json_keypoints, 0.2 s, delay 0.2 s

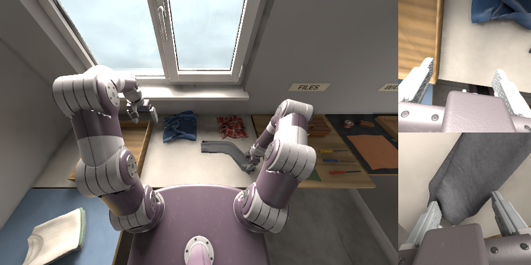R 350 -322 834, 0 0 -100, 98 -19 0, 80. L 470 278 1110, 0 0 -100, 0 -100 0, 94. Base. Head 0 55. Camera 15 -1 1647, 57 0 -82, 0 -100 0
{"right": {"points": [350.2, -322.4, 953.5, 300.7, -312.3, 833.7, 399.1, -331.6, 833.3]}, "left": {"points": [470.1, 278.5, 1229.6, 469.8, 221.5, 1109.6, 469.8, 335.5, 1109.6]}, "base": [0.0, 0.0, 0.000], "head": [0.000, 0.958]}

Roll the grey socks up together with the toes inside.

{"right": {"points": [321.0, -312.4, 955.4, 275.5, -304.5, 833.8, 373.8, -323.8, 837.1]}, "left": {"points": [470.0, 278.7, 1229.6, 469.7, 221.6, 1109.7, 469.7, 335.6, 1109.6]}, "base": [0.1, 0.0, 0.000]}
